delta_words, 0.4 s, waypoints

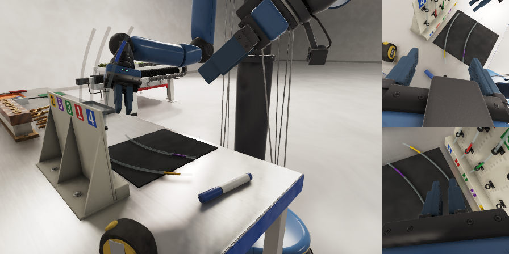R -182 150 595, 13 70 -70, -86 -27 -43, 16. L 44 39 414, -72 64 26, 34 0 94, 94. Base. Camera 1133, -1 33 94, 100 3 0

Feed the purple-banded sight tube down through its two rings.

R right 29 down 41 away 15 tipaway 22 ccw 9 tipleft 8 L right 0 B500500500
